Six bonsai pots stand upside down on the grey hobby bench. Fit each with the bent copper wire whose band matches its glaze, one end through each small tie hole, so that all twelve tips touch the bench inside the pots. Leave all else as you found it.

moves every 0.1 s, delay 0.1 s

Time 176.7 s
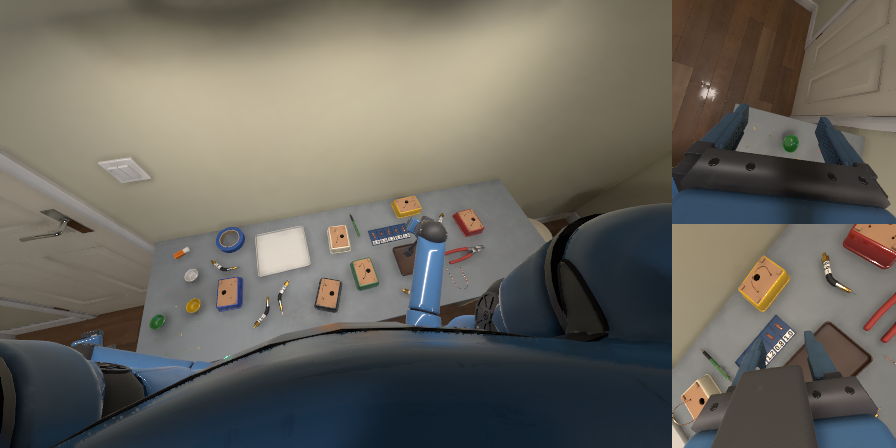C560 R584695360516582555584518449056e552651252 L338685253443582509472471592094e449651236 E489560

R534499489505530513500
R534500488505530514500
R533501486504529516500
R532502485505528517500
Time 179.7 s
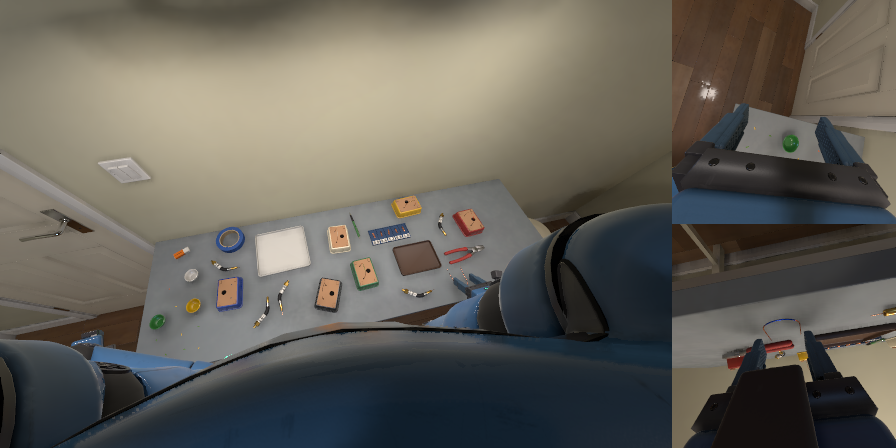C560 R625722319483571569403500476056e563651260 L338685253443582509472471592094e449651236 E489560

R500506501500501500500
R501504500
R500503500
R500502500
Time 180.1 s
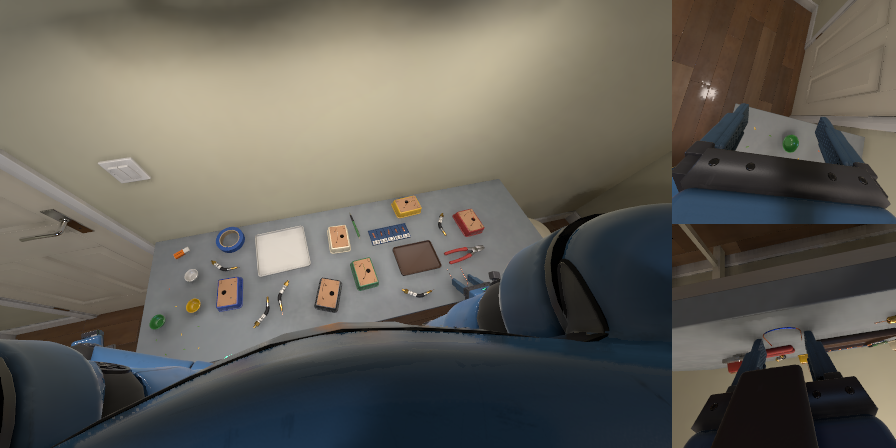C560 R625724319483571569403500477056e564651260 L338685253443582509472471592094e449651236 E489560

hold
hold
hold
R500501500499500500494
hold
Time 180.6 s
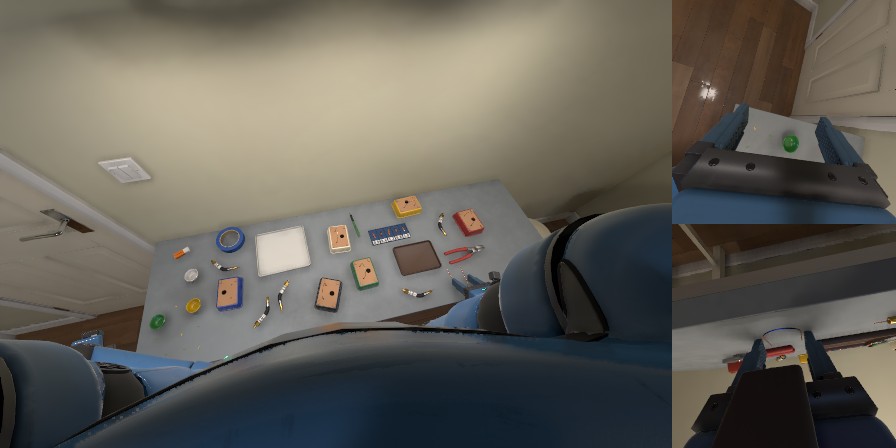C560 R625724319483571569403500477056e564651260 L338685253443582509472471592094e449651236 E489560

hold
hold
hold
hold
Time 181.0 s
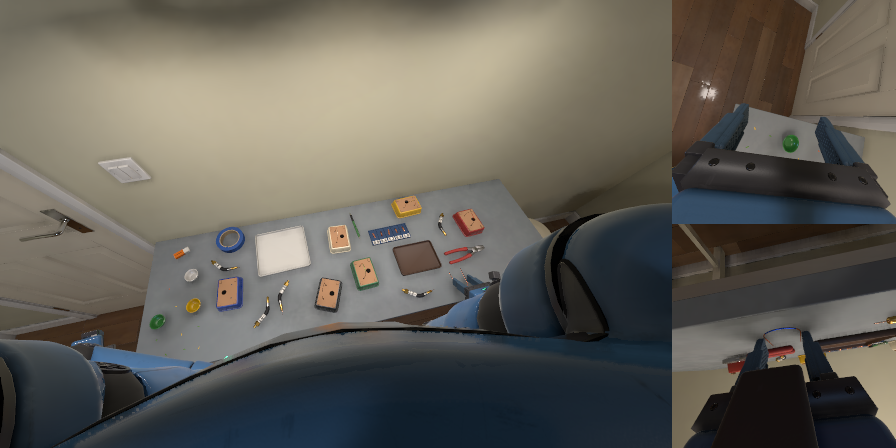C560 R625724319484571569403500477050e564651260 L338685253443582509472471592094e449651236 E489560

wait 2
R500493500
R500484501
R499472501500498498500
R496462503499496494500
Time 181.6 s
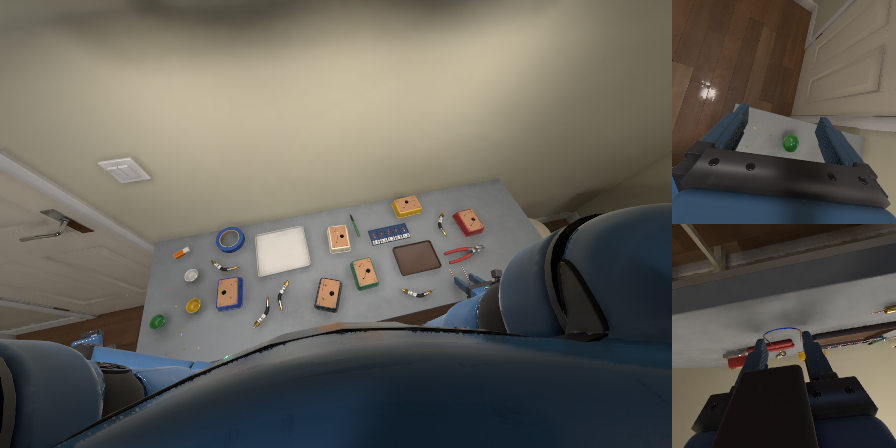C560 R625717319484571568403501476050e561651259 L338685253443582509472471592094e449651236 E489560

R490458514498492485500
R483459527496486477500
R479462537495483474500
R479467543496482475500
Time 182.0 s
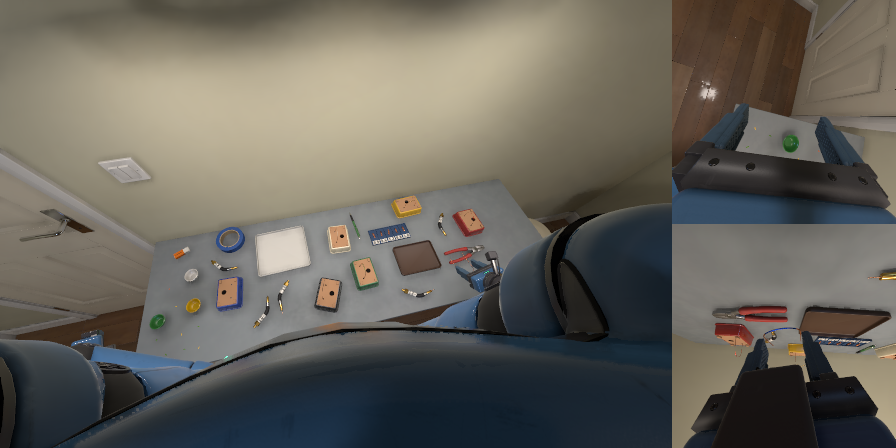C560 R619699330495579562414528458050e552651256 L338685253443582509472471592094e449651236 E489560

R478474546496481477500
R477480548496480478500
R473485549497480479500
R469491548497479481500
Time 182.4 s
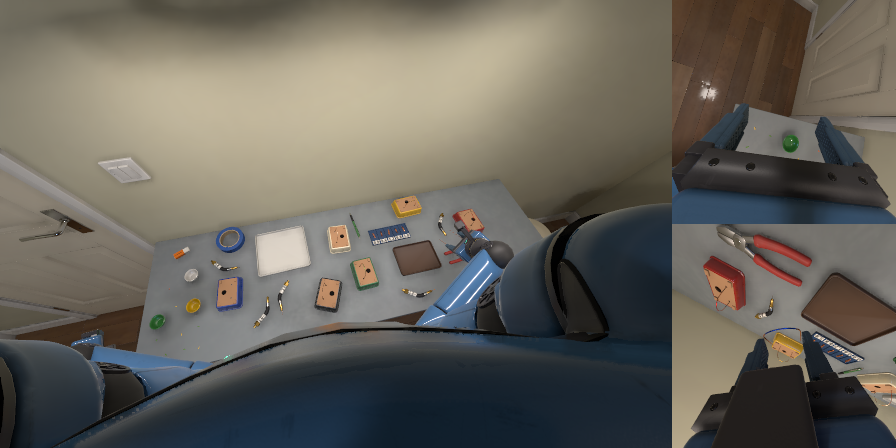C560 R608690350505582557443549434050e553651257 L338685253443582509472471592094e449651236 E489560

R464495546497478482500
R460499544498478483500
R457501541499478484500
R453502537499477485500
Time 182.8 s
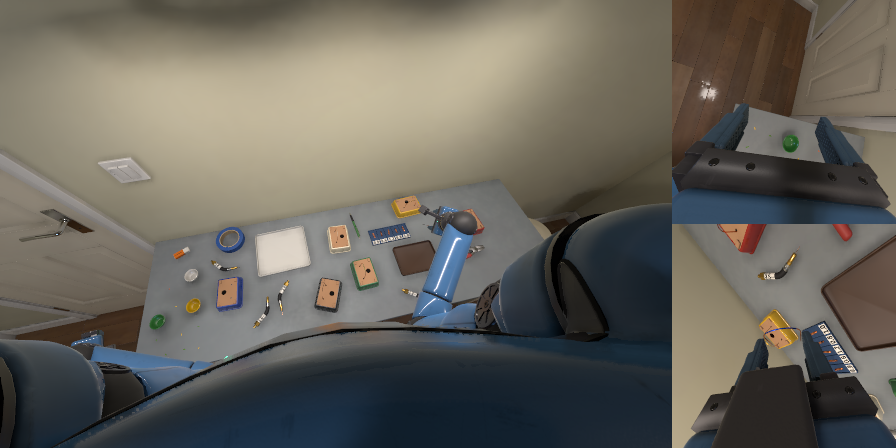C560 R591689370509582556482557419050e556651263 L338685253443582509472471592094e449651236 E489560

R449502532500476486500
R447501527500476487500
R444502521500476488500
R442502517501475489500
